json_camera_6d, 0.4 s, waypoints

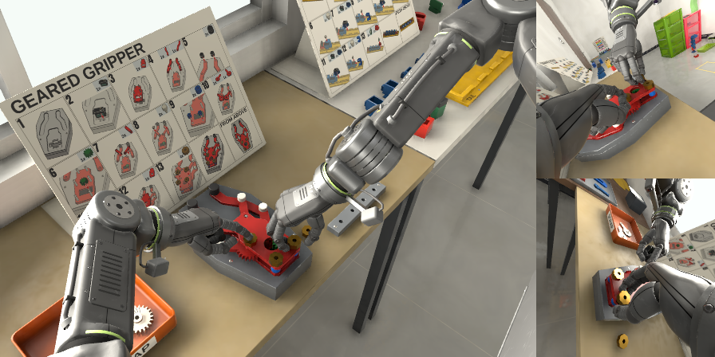R 46 101 771, 2 69 73, -100 8 -5, 24, tips 13 21 104, 20 58 105, 5 58 105, -8 35 51, -18 34 46. L -75 122 762, 34 69 64, -69 65 -33, 0, tips 27 -65 79, 25 -92 102, 4 -33 54, -8 -31 50, -19 -31 46. Base. Camera 701, 1 -69 -72
{"right": {"position": [0.046, 0.101, 0.771], "rotation": [0.094, 0.723, -0.685, -0.995, 0.083, -0.049], "gripper": 0.024, "thumb": [0.013, 0.021, 0.104], "index": [0.020, 0.058, 0.105], "middle": [0.005, 0.058, 0.105], "ring": [-0.008, 0.035, 0.051], "little": [-0.018, 0.034, 0.046]}, "left": {"position": [-0.075, 0.122, 0.762], "rotation": [0.642, 0.327, -0.693, -0.686, 0.648, -0.330], "gripper": 0.000, "thumb": [0.027, -0.065, 0.079], "index": [0.025, -0.092, 0.102], "middle": [0.004, -0.033, 0.054], "ring": [-0.008, -0.031, 0.050], "little": [-0.019, -0.031, 0.046]}, "base": [0.000, 0.000, 0.000]}

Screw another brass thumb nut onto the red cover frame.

{"right": {"position": [0.042, 0.098, 0.771], "rotation": [0.741, 0.496, -0.453, -0.671, 0.533, -0.515], "gripper": 0.024, "thumb": [0.013, 0.021, 0.104], "index": [0.020, 0.058, 0.105], "middle": [0.006, 0.058, 0.105], "ring": [-0.008, 0.035, 0.053], "little": [-0.018, 0.033, 0.048]}, "left": {"position": [-0.075, 0.126, 0.765], "rotation": [0.644, 0.325, -0.692, -0.690, 0.637, -0.343], "gripper": 0.000, "thumb": [0.027, -0.065, 0.079], "index": [0.022, -0.081, 0.105], "middle": [0.004, -0.033, 0.054], "ring": [-0.008, -0.032, 0.049], "little": [-0.018, -0.031, 0.046]}, "base": [0.000, 0.000, 0.000]}
